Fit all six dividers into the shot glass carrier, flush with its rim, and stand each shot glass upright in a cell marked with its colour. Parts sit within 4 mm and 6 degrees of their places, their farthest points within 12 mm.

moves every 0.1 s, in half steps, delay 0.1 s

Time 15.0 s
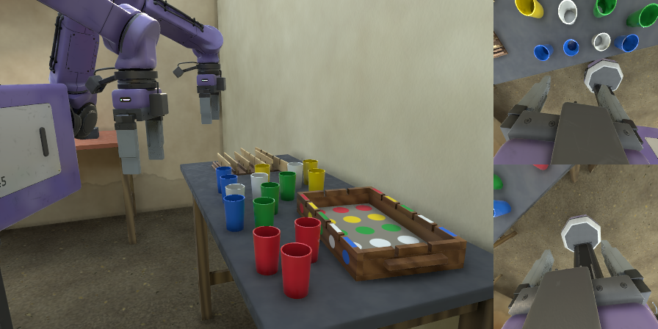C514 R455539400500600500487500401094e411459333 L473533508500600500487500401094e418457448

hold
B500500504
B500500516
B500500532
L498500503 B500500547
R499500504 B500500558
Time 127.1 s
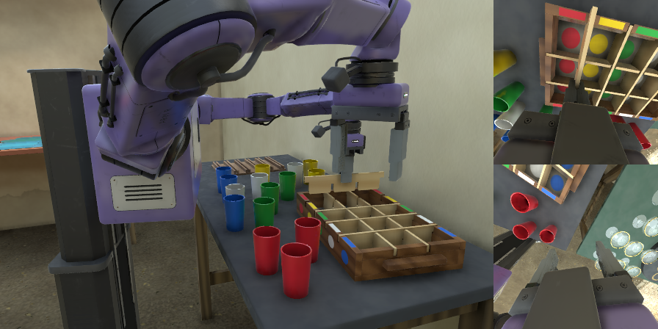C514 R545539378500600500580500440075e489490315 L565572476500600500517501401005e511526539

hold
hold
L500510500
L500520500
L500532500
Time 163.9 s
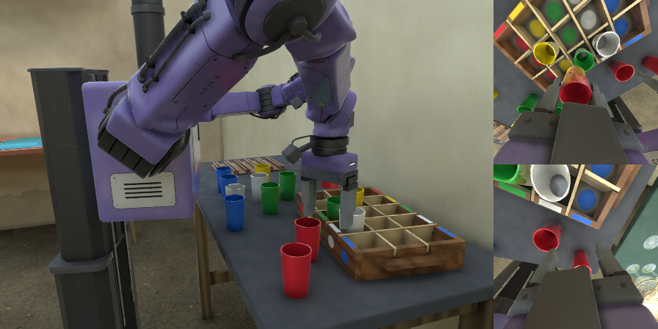C514 R537570409500600499567499426074e509481336 L552553455499600499442499419055e518520528

R460510574 L604498609e489518522
R476504543 L602500608
R489502519 L599516602
L592542596
L578562581e497552497
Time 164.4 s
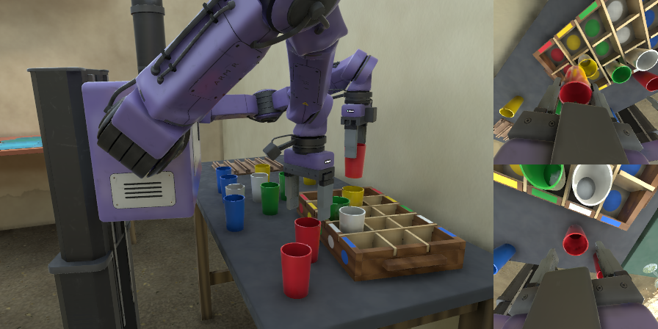C514 R531571421500600500564500423074e514476349 L572554476499600499442499419055e515524533

L561570564e498556493
L540560543
L521538521
hold
L503504500501500498500
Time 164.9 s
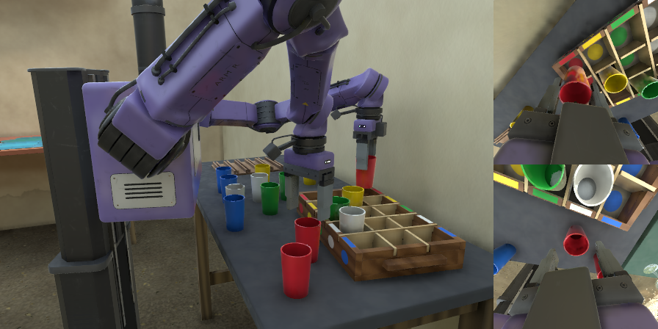C514 R531572421500600500564500423074e514477349 L582565487500600500442499418055e515532532

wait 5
L498498499
hold
L498500499
L498500499
hold
hold
R500522500 L500520500
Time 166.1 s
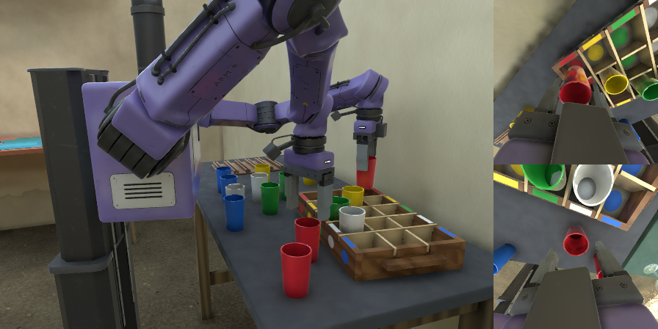C514 R531572421500600500564500423074e514477349 L582565486500600500442500418055e515532532

R500546500 L500540500
R500566500 L500568500e491544498
R501570498 L500580500e490550496
R500552500 L500576500e490546496
L500556500e493532496
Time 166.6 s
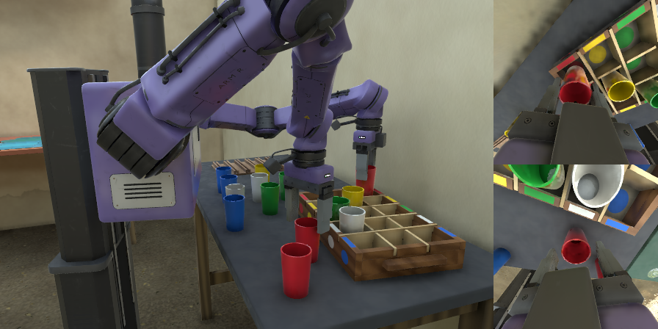C514 R531580421500600500564500423074e517479352 L582573486500600500442500418055e514538532

L500532500
R498502499
hold
hold
hold
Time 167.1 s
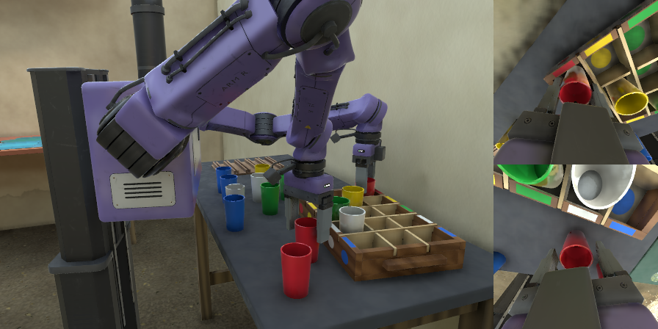C514 R531583421500600500564500423074e519480353 L582581486500600500442500418055e513542532

R500500500500500500476 L498500499500500500520
hold
hold
hold
R500496500 L499496502
R500476503 L499476502
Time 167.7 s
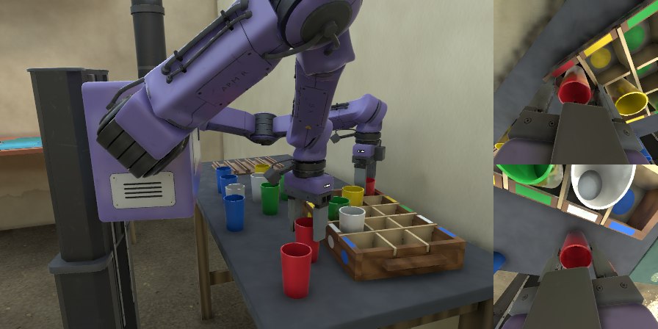C514 R531583421500600500564500423054e519480353 L582581486500600500442500418075e513542532

R502450507e482484490 L499448502
R504414514500498500500e472474486 L492410506
R507388525500496500500e467466490 L481388515
R512378547500492500500e474464515 L453404539
R518386571499488502500e487468542 L424440563
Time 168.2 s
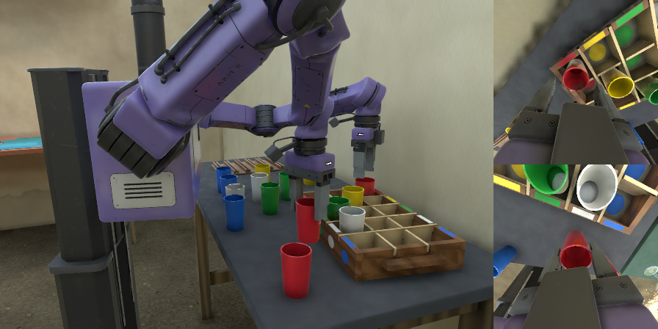C514 R532570423500600500565500424054e515477351 L580567488500600500442500418075e514535534

R524412600499484502500e508480576 L400478585
R531438623500482500500e524494600 L389502597
R535466636500480500500e534510617 L385514599
R537484641501478498500e534522625 L383518597
R538506639501478498500e534538628 L382520596
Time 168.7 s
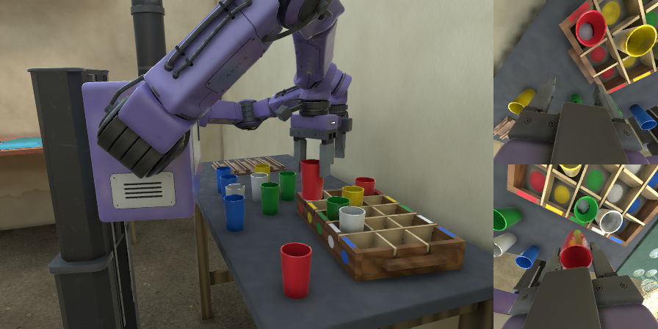C514 R537555444500600499573500432054e516473365 L561564504501600500442501418075e499532552

R536522638501478498500e530550630 L381520598
R535538636501482498500e525560630 L379520599e350464569
R535548631501488498500e516568628 L382520599
R529546616 L381520598
R523540592 L381520598
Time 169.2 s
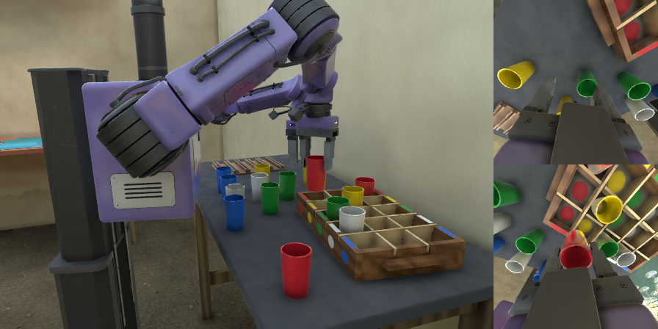C514 R544561471499600499581500441054e522483391 L538567523501600500442500418075e472528567

R515526558503498497500 L381518598
L385518593
L398516581
L419512565
L448506542
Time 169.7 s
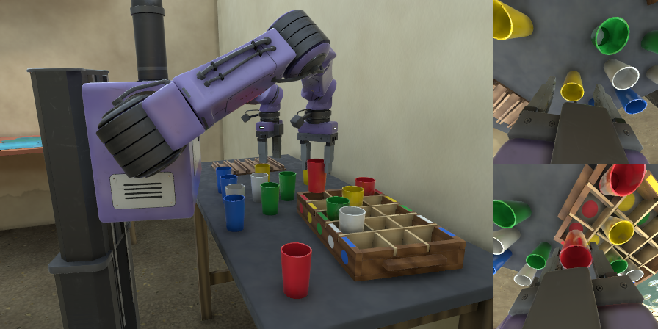C514 R547565481500600500582500442054e522490403 L516571541501600500442500418075e439514569

L472504523
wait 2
L500500500
hold
R500502500 L500504500
R500520500 L500522497
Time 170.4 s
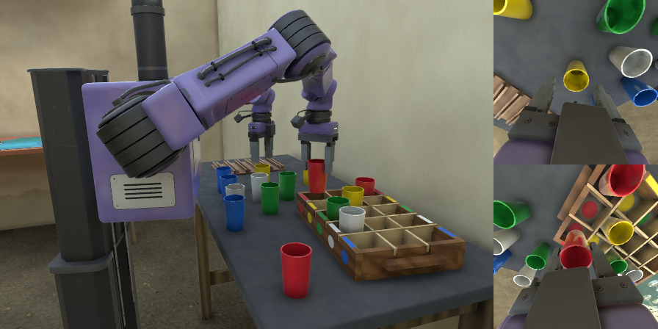C514 R547565480500600500582499442054e522490403 L511572546500600500442500418075e430511566

R500542500 L500546497
R500568500 L500564497
R500580500e516540506 L501568498
R500574500e515538507 L500550500
R498556499502500501500 L500528500
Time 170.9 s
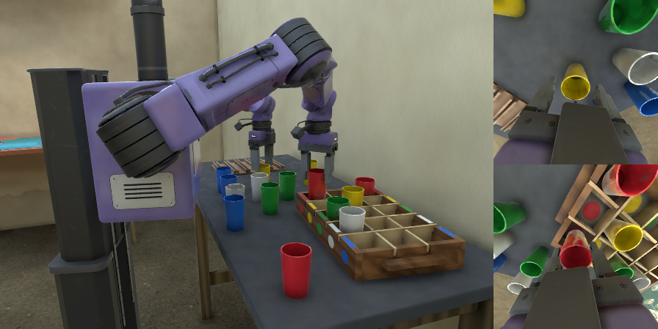C514 R547573481500600500582499442054e523493404 L511580545500600500442500418075e431512567

R498534499
hold
L498500499
hold
hold
